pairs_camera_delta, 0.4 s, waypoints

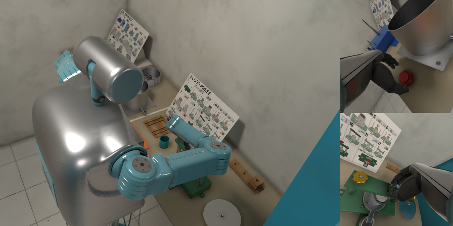R 105 172 1389, -9 73 68, 97 -8 22, 20, tips 15 29 124, 24 63 125, 7 65 125. L -354 -40 1781, -10 72 69, 17 70 -70, 68, tips 15 -5 124, 24 -88 126, 6 -88 125. Base. Camera 1264, 10 -73 -68

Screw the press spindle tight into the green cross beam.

R: position x=-1 y=+0 z=-2 rotation rx=-1.3 ry=+6.3 rz=+6.2 grip=-15 thumb thumb_x=+2 thumb_y=+27 thumb_z=-10 index index_x=-2 index_y=-14 index_z=-5 middle middle_x=-1 middle_y=-15 middle_z=-6 | L: position x=+0 y=+0 z=+0 thumb thumb_x=+0 thumb_y=+0 thumb_z=+0 index index_x=+0 index_y=+0 index_z=+0 middle middle_x=+0 middle_y=+0 middle_z=+0 | base forward=+0 left=+0 turn_left=+0.0
